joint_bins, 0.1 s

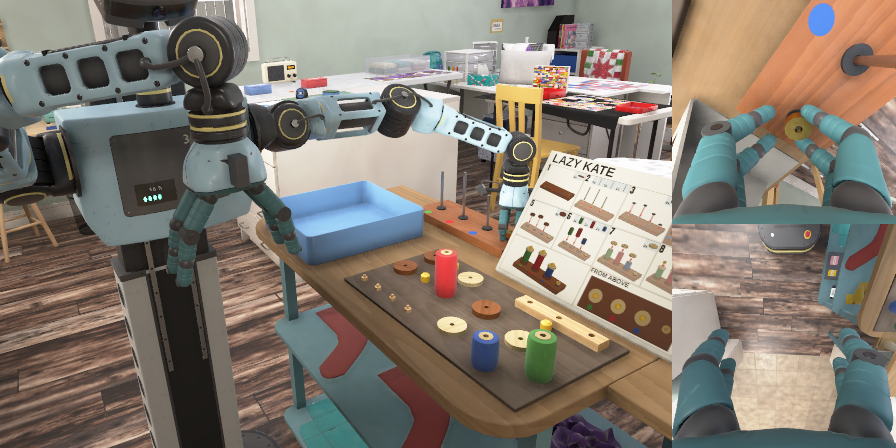R joints 120 14 -101 68 119 -97 -36, 508 -43 1154, 0 0 -100, 0 100 0, 112, tips 19 -66 131, 19 66 131, -19 66 131, -19 -66 131. L joints 15 94 -55 42 124 -67 -112, 225 767 866, 0 0 -100, -58 82 0, 25, tips 19 25 130, 19 -17 129, -19 -17 129, -19 20 130. Torso joints 703. Base. Camera 1049 -229 1408, -80 48 -37, 53 85 -5

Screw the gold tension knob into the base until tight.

128 128 128 128 128 128 128 255 128 128 128 128 128 128 128 128 128 128 128 128 129 129 129 125 128 125 125 62 128 128 128 128 128 128 128 128 128 128 128 128 128 128 128 128
